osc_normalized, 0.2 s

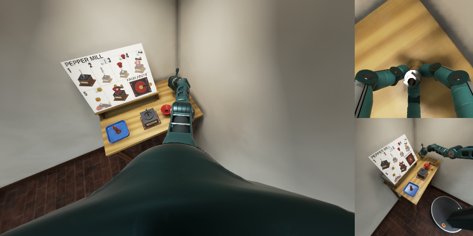R 773 -43 52, 50 -3 -87, -63 -70 -34, 16, tips 0 -17 152, 15 9 152, -13 7 152. Base. Camera 97 -6 739, 50 -4 -87, -8 -100 0

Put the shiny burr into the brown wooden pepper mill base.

[0.002, -0.001, 0.108, 0.000, 0.000, 0.000, 0.99, 0.000, 0.000, 0.000, 0.000, 0.000, 0.000, 0.000, 0.000, 0.000, 0.000, 0.000, 0.000]
